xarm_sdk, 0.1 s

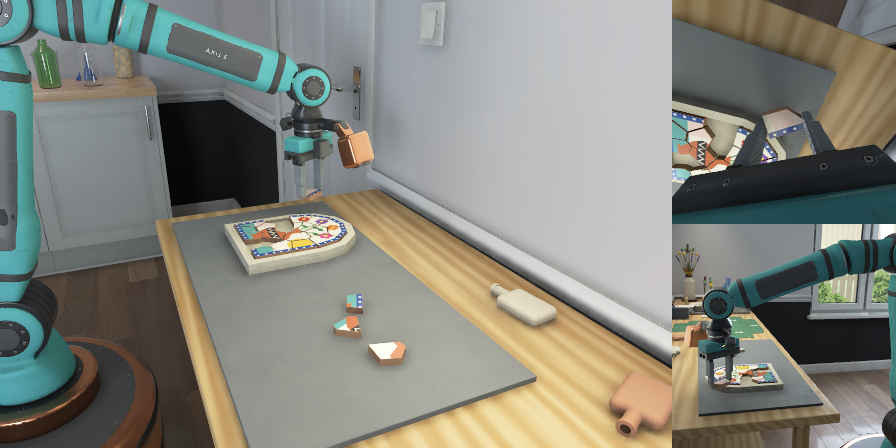R 606 -313 854, 0 0 -100, 100 8 0, 50. Camera -158 -1074 1204, 69 62 -38, 67 -75 0
arm.set_servo_cartesian([606.3, -312.7, 853.6, 180.0, -0.1, 94.8])
arm.set_gripper_position(384)

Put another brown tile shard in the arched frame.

arm.set_servo_cartesian([586.1, -316.2, 853.9, 179.9, 0.1, 119.9])
arm.set_gripper_position(349)
